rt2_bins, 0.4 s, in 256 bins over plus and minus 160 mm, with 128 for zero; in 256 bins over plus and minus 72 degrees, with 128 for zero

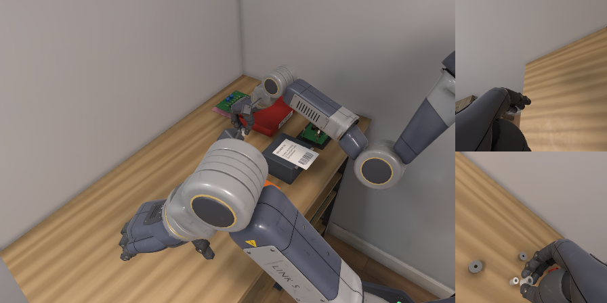R 566 -329 100, -1 0 -100, 91 -41 0, 5, tips 16 37 124, 24 57 125, 6 56 126, -10 43 56, -22 41 51. L 553 155 276, 0 0 -100, -100 0 0, 96, tips 15 12 123, 21 -106 124, 4 -106 125, -13 -107 122, -28 -104 102. Base. Camera 375 325 697, 26 -66 -71, -96 -28 -9

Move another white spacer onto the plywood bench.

0 153 142 82 128 128 127 255 128 128 127 128 128 128 128 127 127 128 128 128 128 128 128 128 128 128 128 128 128 0 128 128 128 128 128 128 128 128 128 128 128 128 128 128 128 128 128 128
